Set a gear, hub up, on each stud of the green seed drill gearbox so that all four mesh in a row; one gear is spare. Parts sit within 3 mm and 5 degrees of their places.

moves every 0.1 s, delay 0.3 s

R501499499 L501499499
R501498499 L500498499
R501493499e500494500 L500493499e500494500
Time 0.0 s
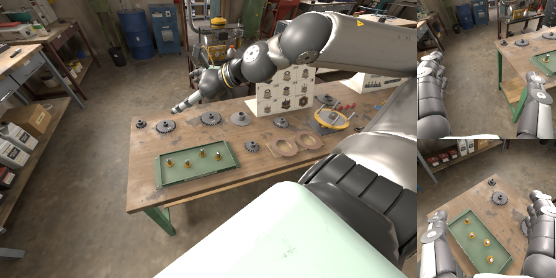C548 R484565353428556541539484591126t500425645i523574647m500574647r477574647e611528319 L371587263494525597598519501126t500576645i523426647m500426647r477426647e414614150

R501487499e500487500 L501487499e501487500
R501481499e500481500 L501481499e501482500
R501477499e499478500 L501477499e499479500
R500472499e499475499 L501473499e496476500
R500475499e499477499 L500475499e497478500
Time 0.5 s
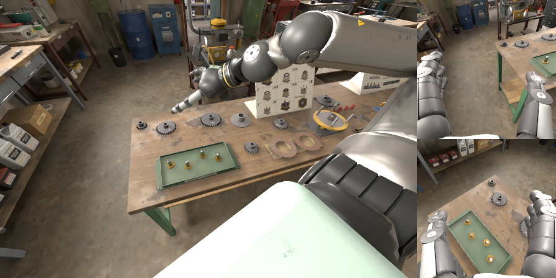C548 R484564353428556541539484591126t500425645i523574647m500574647r477574647e611529319 L371587263494525597598519501126t500576645i523426647m500426647r477426647e414615150

R501478499e500479500 L500478499e499479500
R501480499e500480500 L501479499e501480500
R501479499e500479500 L501479499e500480500
R501479499e500479500 L501479499e499480500
R501480499e500481500 L501480499e500481500
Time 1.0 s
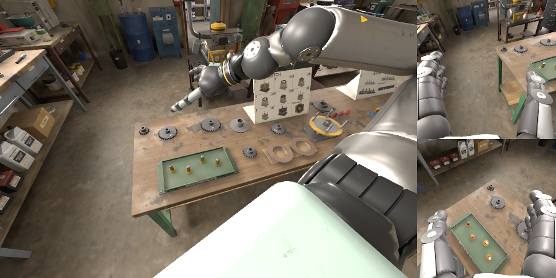C548 R484563353428556541539484591126t500425645i523574647m500574647r477574647e611527319 L371586263494525597598519501126t500576645i523426647m500426647r477426647e413614150

R501479499e500480500 L501480499e500480500
R501480499e500480500 L501480499e500480500
R501480499e500480500 L501480499e500480500
R500479499e500480501 L501479499e500480501
R500480499e500480501 L500480499e500480501
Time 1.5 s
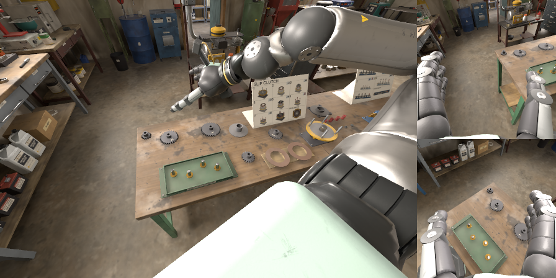C548 R484563353428556541539484591126t500425645i523574647m500574647r477574647e611527319 L371585263494525597598519501126t500576645i523426647m500426647r477426647e413614150

R501479499e500479500 L500479499e500479500
R501479499e500479500 L501479499e501480500
R501483499e500481501 L501483499e503481500
R501489499e500486501 L501489499e504486500
R501494499 L501494499e503493500
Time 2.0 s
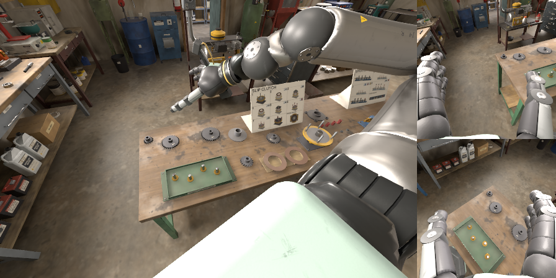C548 R484563353428556541539484591126t500425645i523574647m500574647r477574647e611527319 L371586263494525597598519501126t500576645i523426647m500426647r477426647e413614150

hold
hold
hold
B501499494
R501499498 B502496483
B504492469
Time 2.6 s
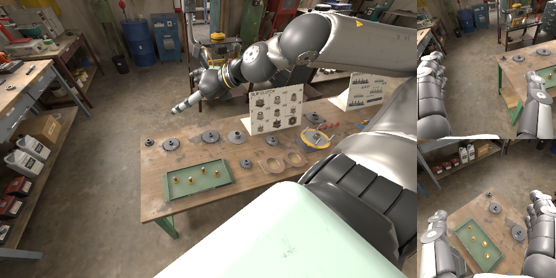C548 R484565353428556541539484591126t500425645i523574647m500574647r477574647e611528319 L371587263494525597598519501126t500576645i523426647m500426647r477426647e414614150

B506489457
B508487446
B509485436
B509483431
B509482428
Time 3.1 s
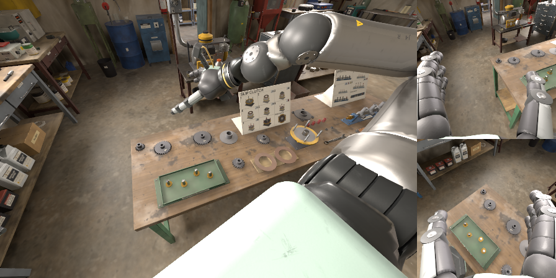C548 R484565353428556541539484591126t500425645i523574647m500574647r477574647e614528318 L371587263494525597598519501126t500576645i523426647m500426647r477426647e413614154

B509482425
B509483426
B509483431
B508484436
B507487445
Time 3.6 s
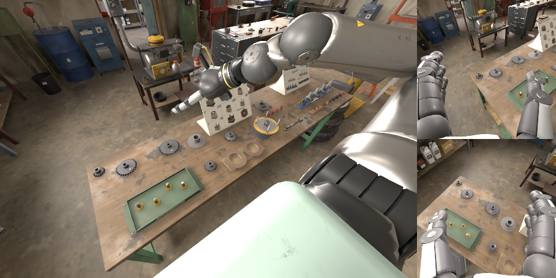C548 R484565353428556541539484591126t500425645i523574647m500574647r477574647e611528319 L371587263494525597598519501126t500576645i523426647m500426647r477426647e414614150

B506490454
B505492467
B503495480
hold
hold
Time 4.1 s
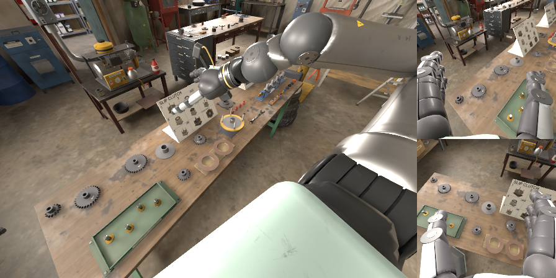C548 R484565352427556541539485591126t500425645i523574647m500574647r477574647e612528318 L371587263494525597598519501126t500576645i523426647m500426647r477426647e413614151

hold
hold
hold
hold
hold
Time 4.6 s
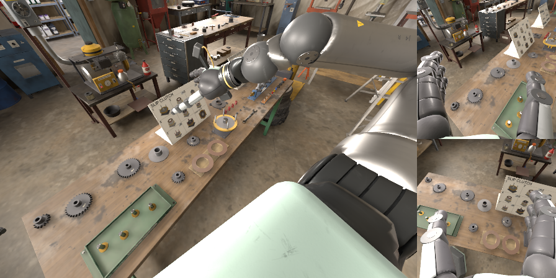C548 R484565353428556541539484591126t500425645i523574647m500574647r477574647e611528319 L371587263494525597598519501126t500576645i523426647m500426647r477426647e414614150

hold
hold
hold
Li500497499r500497499
Li500489495r500489495
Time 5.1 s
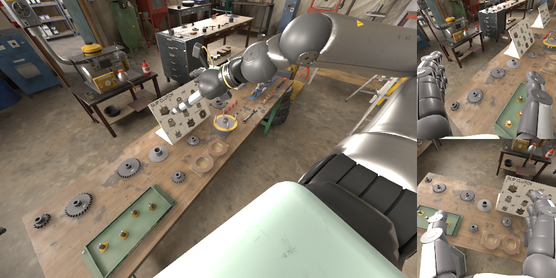C548 R484565353428556541539484591126t500425645i523574647m500574647r477574647e611528319 L371587263494525597598519501126t500576645i523426647m500426647r477426647e414614150

Li500480489r500480489
Li500481488r500481488
Li500484489r500484489
Li500489492r500489492
Li500494495r500494495
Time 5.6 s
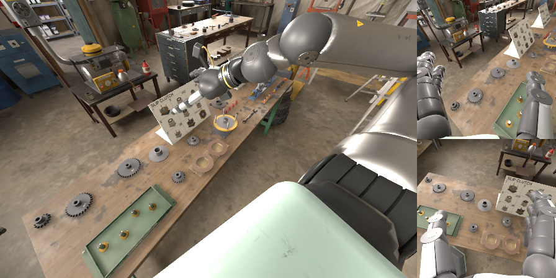C548 R484565353428556541539484591126t500425645i523574647m500574647r477574647e611528319 L371587263494525597598519501126t500576645i523413640m500426647r477413640e414614150

Li500495496r500495496
hold
Ri500503499r500503499
Ri500512495r500512495
Ri500518491r500518491
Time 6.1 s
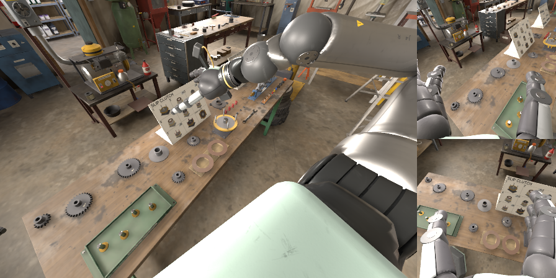C548 R484565353428556541539484591126t500425645i523574647m500574647r477574647e611528319 L371587263494525597598519501126t500576645i523398629m500426647r477398629e414614150

Ri500518490r500518490
Ri500518487r500518487
Ri500513490r500513490
hold
hold
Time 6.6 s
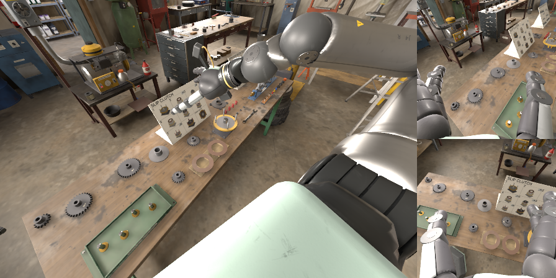C548 R484565353428556541539484591126t500424645i523594636m500574647r477594636e611528319 L371587263494525597598519501126t500576645i523397629m500426647r477397629e414614150

R501499499485512509500t500501500 Lt500499500m500501500
R501499499469523517500t500504500m500496500 Lt500496500m500504500
R501500499464527520500t500508500m500493500 Lt500493500m500508500
R501499499463528521500t500510500m500490500 Lt500490500m500510500
R501499499463528521500t500511500m500490500 Lt500489500m500510500
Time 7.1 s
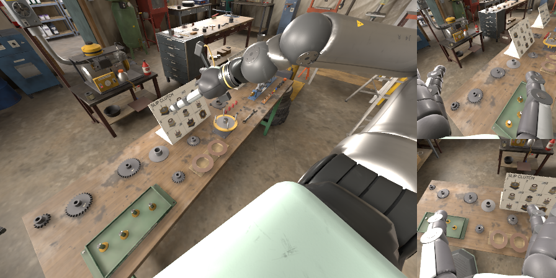C548 R484565353428556541554510583126t500426645i523603629m500573647r477603629e611528319 L371587263494525597598519501126t500574645i523397629m500428647r477397629e414614150

R501499499463528520500t500509500m500489500 Lt500491500m500510500
R501499499464528520500t500508500m500489500 Lt500492500m500511500
R500499499463528521500t500506499m500489499 Lt500494500m500511500
R500500498463528521500t500506499m500489499e499503502 Lt500494499m500511500
R501500499463528520500t500506500m500489500 Lt500494499m500511500
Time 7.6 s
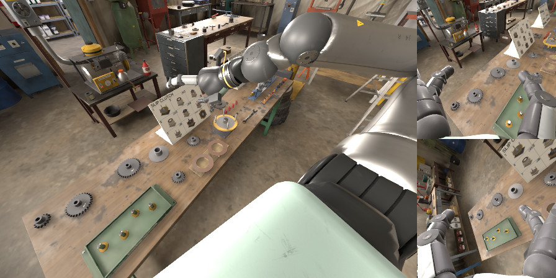C548 R484565353428556541566573517100t500439646i523603629m500557647r477603629e611528319 L371587263494525597598519501100t500561646i523397629m500443647r477397629e414614150

R501499499463528520500t500507500m500489500 Lt500493499m500511500
R501499499463528521500t500508500m500489500 Lt500492500m500511500
R501499499464528521500t500509500m500488500 Lt500491500m500512500
R501499499463528521500t500509500m500495500 Lt500491500m500505500
R501500499463528520500t500509500m500495500 Lt500491500m500505500
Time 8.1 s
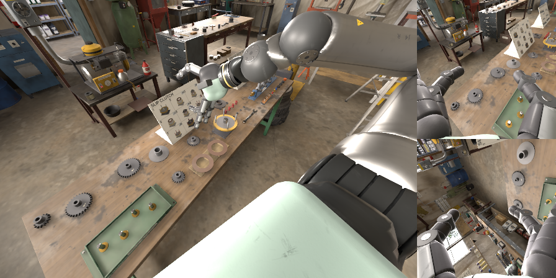C548 R484565353428556541521574437075t500448645i523603629m500541646r477603629e611528319 L371587263494525597598519501075t500552645i523397629m500459647r477397629e414614150

R501500499463528520500t500509500m500496500 Lt500491500m500504500
R501499499464527520500t500509500 Lt500491500
R501499498464528521500t500510500 Lt500490500
R501499499463528521500t500503499m500494499e500503502 Lt500495499i500502502m500510498r500502502
R501499499463528521500t500509498i500497502m500484496r500497502 Lt500499500i500501501m500501500r500501501
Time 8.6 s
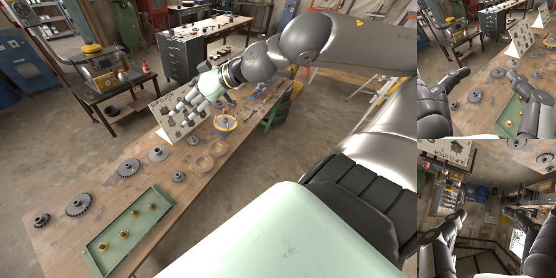C548 R484565353428556541464520409057t500458645i523603629m500533646r477603629e611528319 L371587263494525597598519501057t500541645i523397629m500467647r477397629e414614150

R501500499463528520500t500502500i500500499m500501500r500500499 Lt500498500m500499500
R501499498463528521500t500502500i500501499m500505501r500501499 Lt500498500
R500499499464528521500 Lt500497500
R501499499463528521500
R501499499463527521500
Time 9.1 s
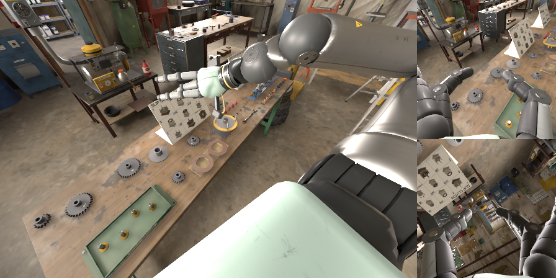C548 R484565353428556541431440459043t500467645i523601630m500527646r477601630e611529319 L371588263494525597598519501047t500535645i523398630m500470647r477398630e414614150

R501499499466526519500e500503502
R501499499479516512500
hold
R501499499499501501500
hold
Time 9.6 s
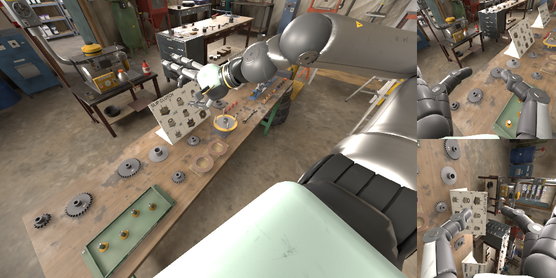C548 R484565353428556541455417533047t500467645i523603629m500531646r477603629e611530320 L371587263494525597598519501046t500533645i523398630m500469647r477398630e414614150

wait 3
R501499498
L501499498
R501499498
hold
L501499499
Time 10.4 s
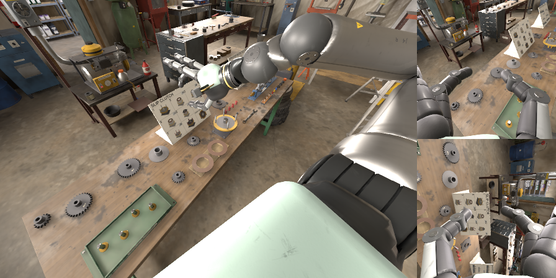C548 R484565353428555541456417534047t500467645i523603629m500531646r477603629e611530320 L371587263494525597598519501046t500533645i523398630m500469647r477398630e414614150

R501499499
hold
R502498503500501501500
R505496510499504503500
R508494518498507505500
R510493525498509508500
R514493532497511510500
R519495539496514511500
